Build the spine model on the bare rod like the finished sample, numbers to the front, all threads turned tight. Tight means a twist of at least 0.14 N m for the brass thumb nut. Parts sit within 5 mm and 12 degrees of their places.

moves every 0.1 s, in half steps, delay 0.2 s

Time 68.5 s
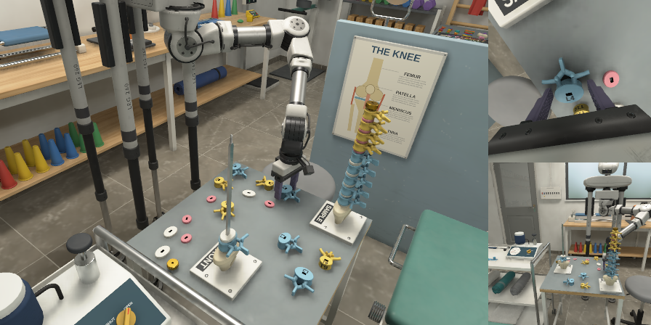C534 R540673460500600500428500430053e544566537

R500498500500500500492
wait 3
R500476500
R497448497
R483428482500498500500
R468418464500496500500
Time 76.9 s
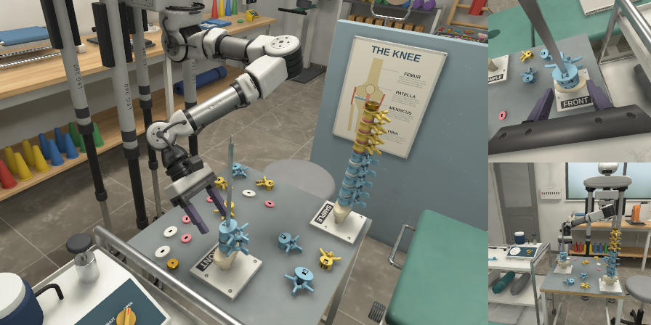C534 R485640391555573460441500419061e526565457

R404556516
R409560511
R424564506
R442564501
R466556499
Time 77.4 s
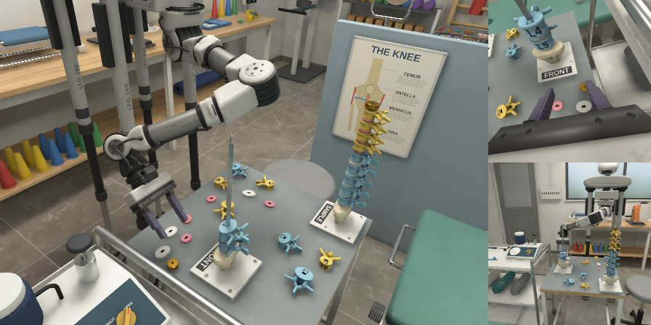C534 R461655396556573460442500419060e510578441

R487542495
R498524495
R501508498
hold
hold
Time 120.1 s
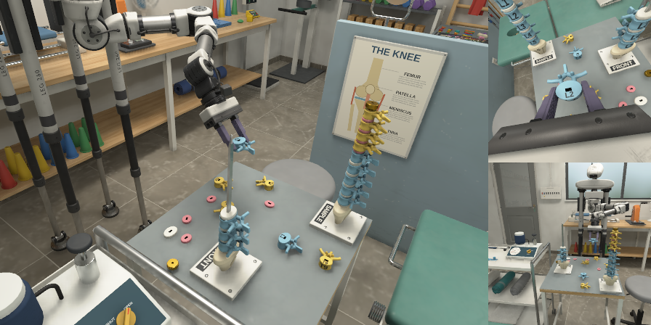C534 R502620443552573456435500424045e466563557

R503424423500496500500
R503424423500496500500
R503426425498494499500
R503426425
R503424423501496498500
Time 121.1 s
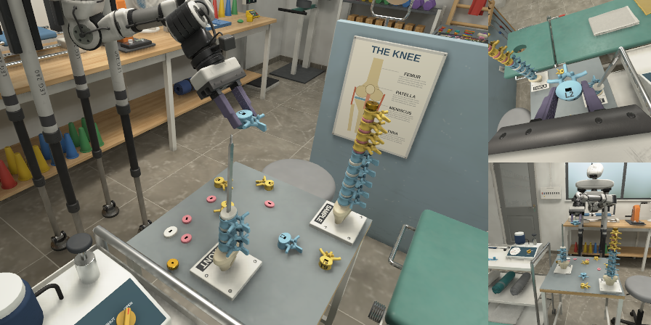C534 R503581403555573460442500419045e463547516

R501482485
hold
hold
hold
hold
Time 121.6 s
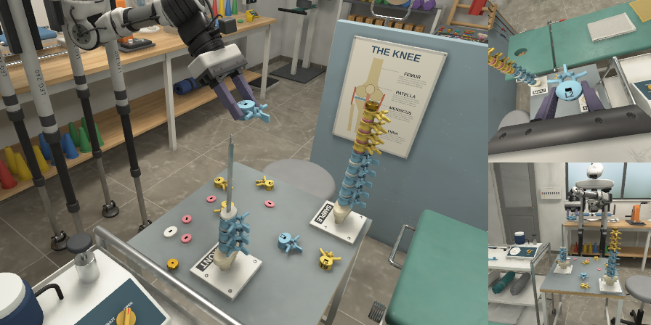C534 R503575398556573461442500418045e462545511

hold
hold
R501502498
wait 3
R489498477
R479498450
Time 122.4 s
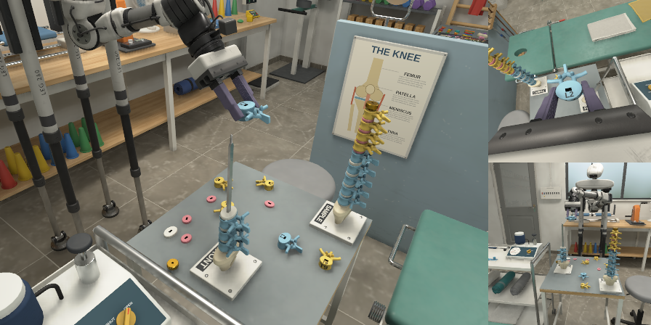C534 R503575398556573461442500418045e462545511

R473500438500502500500
R476502441
R481502457500502500500
R488504475
R496510488
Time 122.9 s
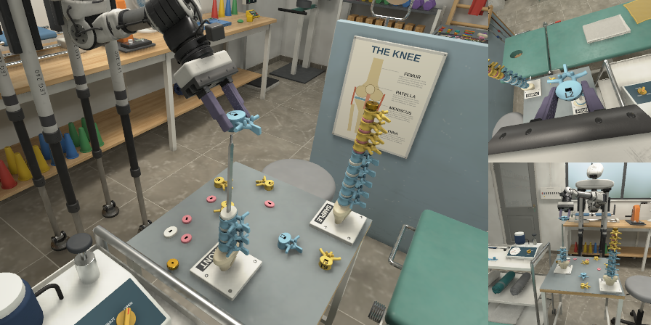C534 R498575384555573460442500419045e457546497

R499514496
R500516500
R500514500
R502508501
hold
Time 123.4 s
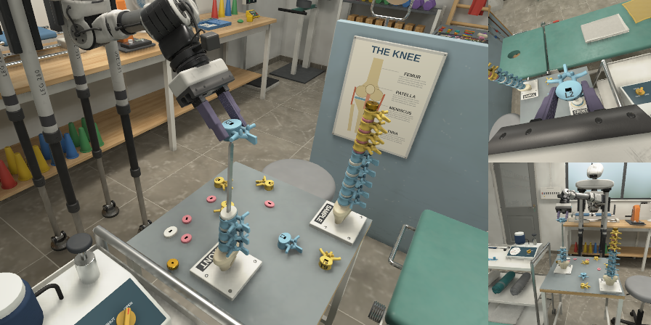C534 R497579383555573460441500419045e457548496

R499500502
hold
R500502500
R500518500
R500540500
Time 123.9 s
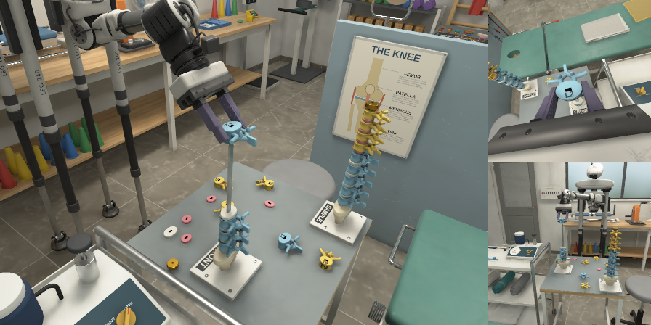C534 R497579383555573460441500419045e457548496

R500566500
R501582498
R501592498
R500596500
R500598500
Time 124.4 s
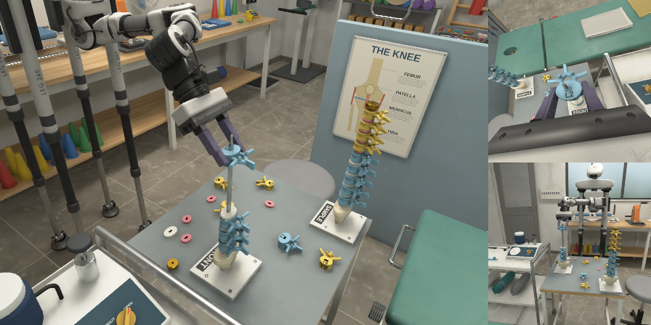C534 R497597383555573460442500419045e459556497

R501594498
R500582500
R500570500
R500550500
R500532500500500500513
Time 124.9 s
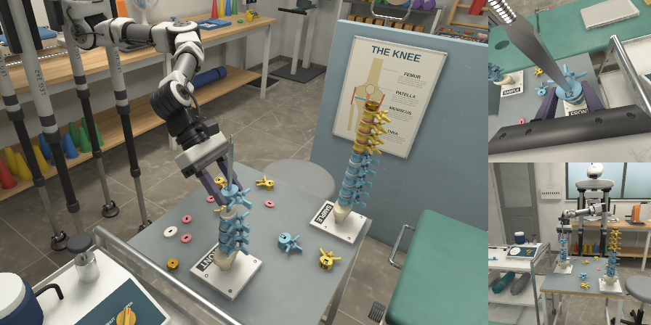C534 R497620383555573460441500419045e461567497

R500518500
hold
hold
hold
hold
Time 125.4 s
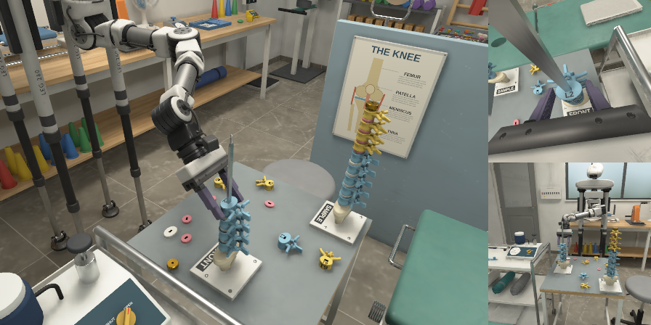C534 R497625383555573460441500419058e461570497

R483494511e504484512
R464488524
R447492539500500500503
R436506546
R433530547500498500500
R434550545502496501500
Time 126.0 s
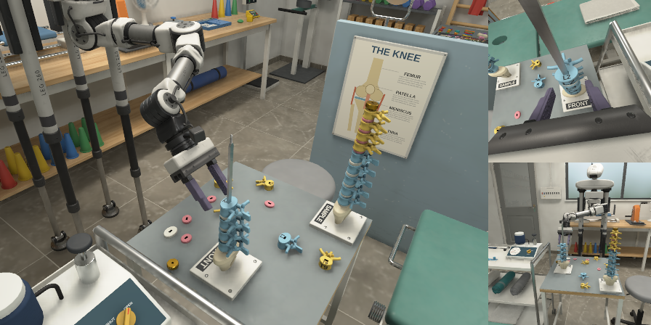C534 R486624390555573460442499419058e463566503

R436564544502496501500
R439568542500496500500
R441572543500496500500
R444572540502496501500
R447576537502496501500e498538499
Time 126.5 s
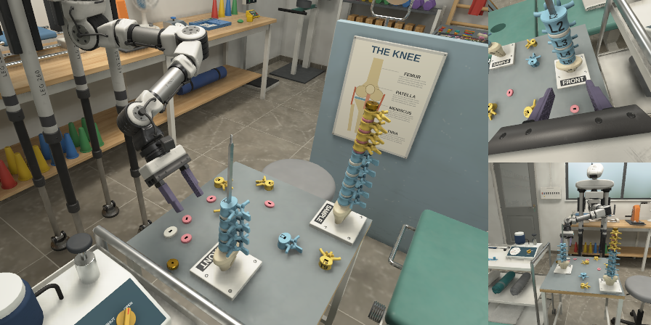C534 R470640402557573462444500417061e465573508

R450576536500496500500e497536497
R458574530500496500500
R471566522
R486554510
R499538504500498500500
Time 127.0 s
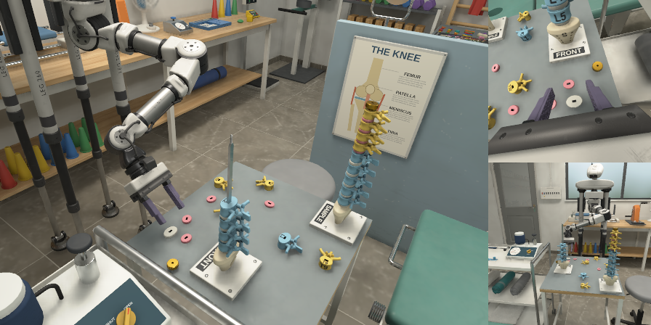C534 R459657411558573464447500415061e464582508

R502520501
hold
hold
hold
R500522500
R497544501
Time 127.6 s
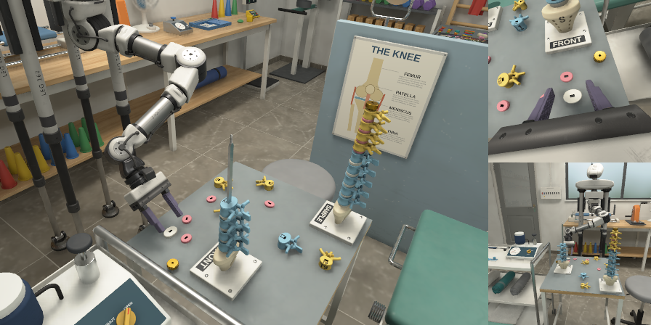C534 R458664412558573464448500415061e463587507

R497546503
R499532502
R500516500
hold
hold
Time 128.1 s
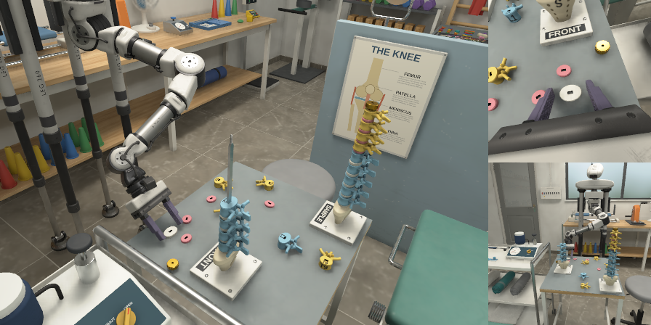C534 R457673412558573464448500415061e462593506

R500500500500500500479
hold
hold
hold
R500500500500500500494
hold
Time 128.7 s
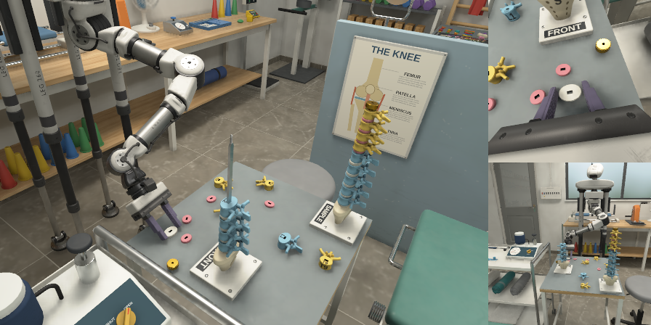C534 R457673412558573464448500415043e462593506

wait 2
R500476500
R501450496e508466503
R507426486e508452496
R514412471e506444489
R520406460500502500500e504446489
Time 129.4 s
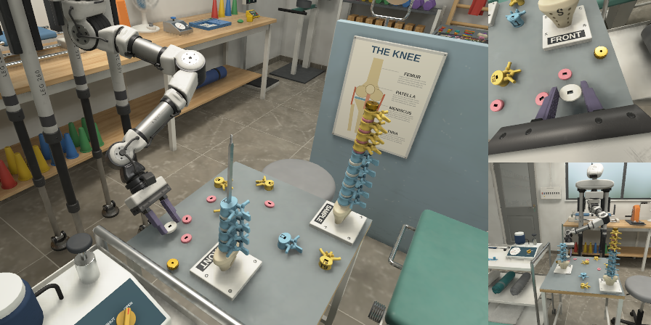C534 R458664410558573464448500415043e463587506

R522404455
R522404455500502500500
R524406453500502500500
R524408453500502500500
R524408453500502500500
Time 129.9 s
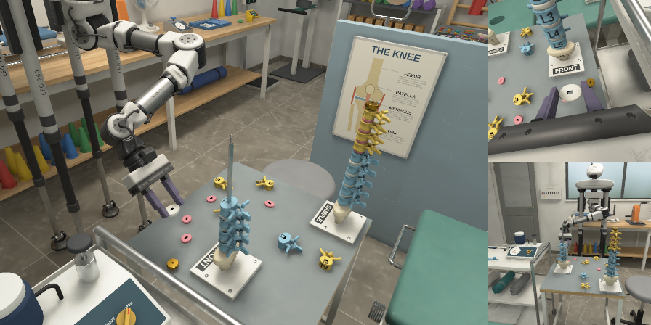C534 R464638399557573464446500416043e463573502

R526406454
R526406454498502499500
R526408454e484454473
R529408453500502500500
R527406452
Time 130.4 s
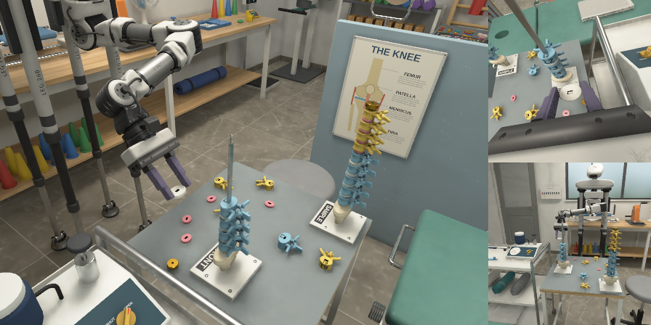C534 R470616388557573463445500416043e461565498

R528408455500502500500
R529408457498502499500
R531408460498504499500
R529416465
R526426473
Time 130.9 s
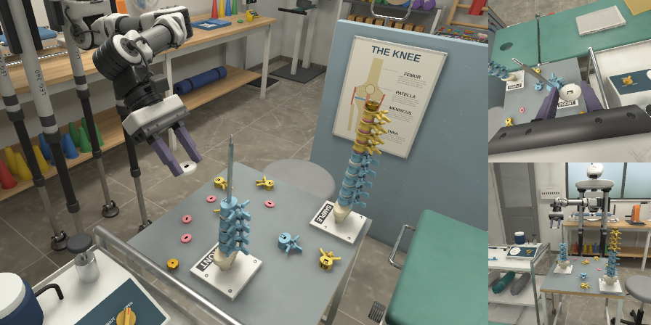C534 R478589374556573461443500418043e453552487

R523442483
R520458492
R511480498
hold
hold
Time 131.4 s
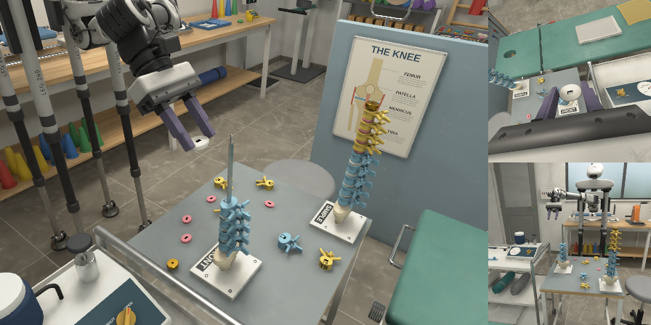C534 R484576370556573461443500418043e449548483

R523500520
R545500543
R555500555
R550500551
R538502536
